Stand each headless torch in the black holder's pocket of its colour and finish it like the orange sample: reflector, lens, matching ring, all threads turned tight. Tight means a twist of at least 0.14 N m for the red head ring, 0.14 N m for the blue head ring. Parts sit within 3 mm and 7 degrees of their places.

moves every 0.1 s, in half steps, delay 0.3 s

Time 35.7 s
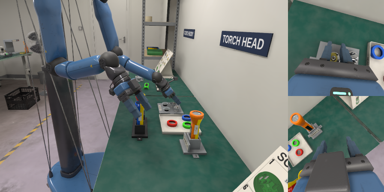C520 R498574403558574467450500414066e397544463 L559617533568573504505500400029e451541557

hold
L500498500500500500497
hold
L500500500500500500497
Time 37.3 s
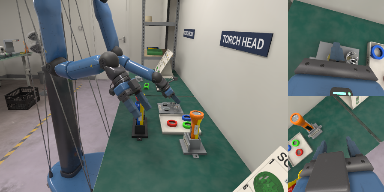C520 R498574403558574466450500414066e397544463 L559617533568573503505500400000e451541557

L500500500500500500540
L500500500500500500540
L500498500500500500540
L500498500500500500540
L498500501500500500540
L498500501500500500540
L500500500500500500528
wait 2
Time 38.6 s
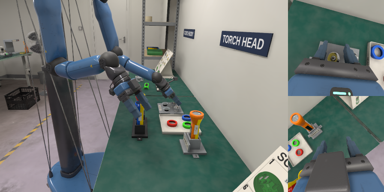C520 R498574403558574467450500414066e397544463 L559617533568573503505500400053e451541557

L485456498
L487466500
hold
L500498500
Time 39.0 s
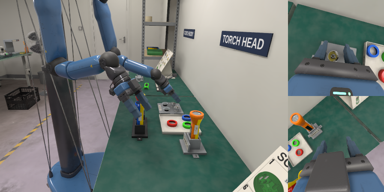C520 R498574403558574467450500414066e397544463 L557612533568573503505500400053e447542559

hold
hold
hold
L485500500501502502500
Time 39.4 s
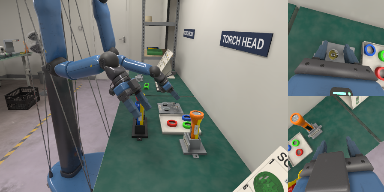C520 R498574403558574466450500414066e397544463 L555607533568573503505500400053e444543560

L471500500
L466500499501502502500
L468500499501502502500
L481500499
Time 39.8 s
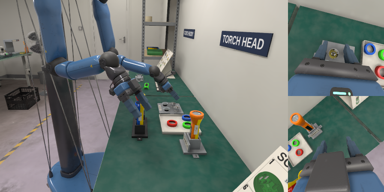C520 R498574403558574467450500414066e397544463 L554607533568573503505500400053e443543560

L494500500
hold
hold
L504512501
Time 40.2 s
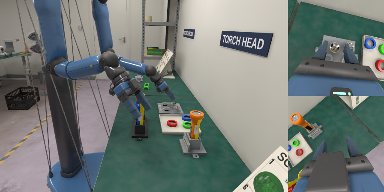C520 R498574403558574466450500414066e397544463 L548607533567574503503500400053e437544562

L509524502
L511532501
L511536501
L511530501
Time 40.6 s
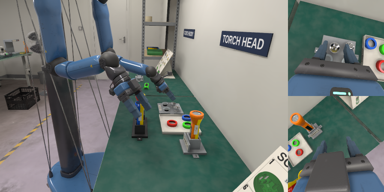C520 R498574403558574467450500414066e397544463 L548608533567574503503500400053e438544562

L508520500
L502510499
L500502500
hold
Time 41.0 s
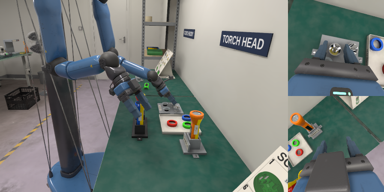C520 R498574403558574467450500414066e397544463 L551616533567574503503500400053e443543560

L498498501498500501497
hold
L500500500
hold
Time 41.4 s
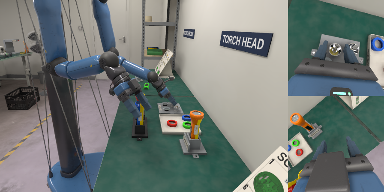C520 R498574403558574467450500414066e397544463 L551617533567574503503500400053e444543560

L500500500502500499497
hold
L500500500500500500497
hold
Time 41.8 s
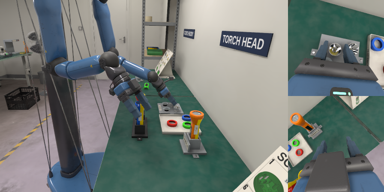C520 R498574403558574467450500414066e397544463 L551617533567574502503500400047e443543560

L500498500500500500497
hold
L500500500500500500497
hold
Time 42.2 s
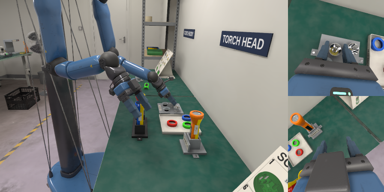C520 R498574403558574467450500414066e397544463 L551617533567574502503500400042e444543560

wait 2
L500476500
L497454497
L489444483500504500500
L477440463500510500500
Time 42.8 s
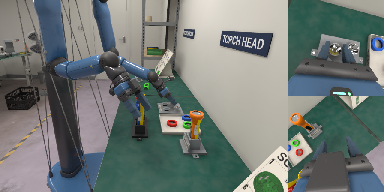C520 R498574403558574467450500414066e397544463 L551617533567574502503500400042e444543560

L464444440500516500500
L455450424502518499500
L452452416502520499500
L450452415500522500500
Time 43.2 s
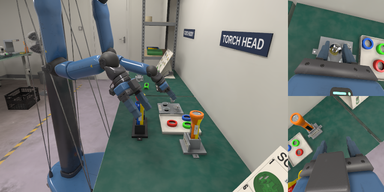C520 R498574403558574466450500414066e397544463 L549605529567574500500500400042e439544561

L450452417500522500500
L450454417500522500500
L448454415498522501500
L448452415498522501500
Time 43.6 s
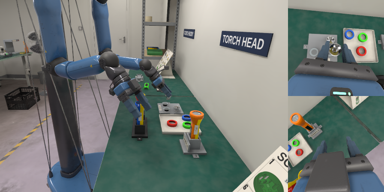C520 R498574403558574466450500414066e397544463 L539595513567574492487501401042e433544562

L450452415500522500500
L450452415500524500500
L450452417498524501500
L450454417499522502500
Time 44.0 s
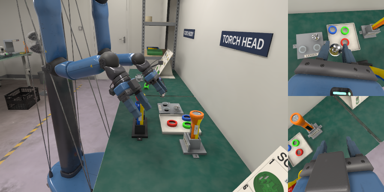C520 R498574403558574466450500414066e397544463 L526583492564574479468501405042e433544561

L447458413501524502500
L445466412500526500500
L445490412498524501500
L446512416499522502500
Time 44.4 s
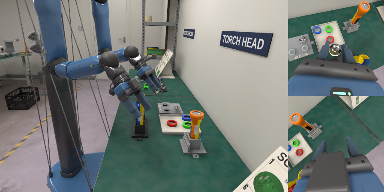C520 R498574403558574466450500414066e397544463 L516574476560574469454501411042e435544556

L457518431499518502500
L469516453500514500500
L485510477
hold
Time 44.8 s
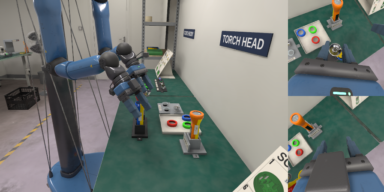C520 R498574403558574466450500414066e397544463 L502570454552574458437500422042e437542549

hold
hold
L500500500
hold
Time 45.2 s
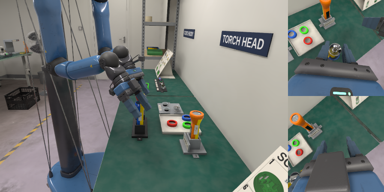C520 R498574403558574467450500414066e397544463 L498573447549575455432501426042e437542546

L497504503
L489514512
L487524512
L492530509
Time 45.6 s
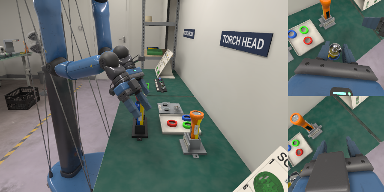C520 R498574403558574467450500414066e397544463 L498573448549574455432500426042e437542546

L495530504
L498524501
L500514500500500500511
hold
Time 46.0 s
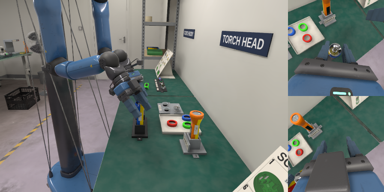C520 R498574403558574466450500414066e397544463 L496578450549574455432500426042e435542549

hold
hold
hold
hold
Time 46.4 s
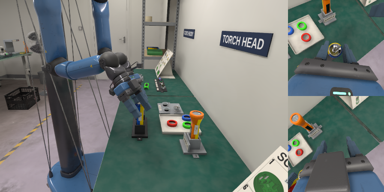C520 R498574403558574467450500414066e397544463 L496581450549574455432500426046e435543549

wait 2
L500480500
L502462506
L514466519500496500500
L530484537500490500500
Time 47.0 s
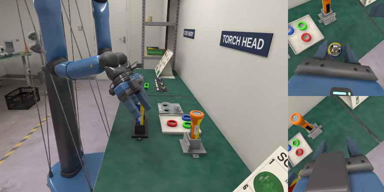C520 R498574403558574467450500414066e397544463 L496580450549574455432500426053e435543549

L549502561500482500500
L562514578499478498500
L569520586499476498500
L569520586499476498500
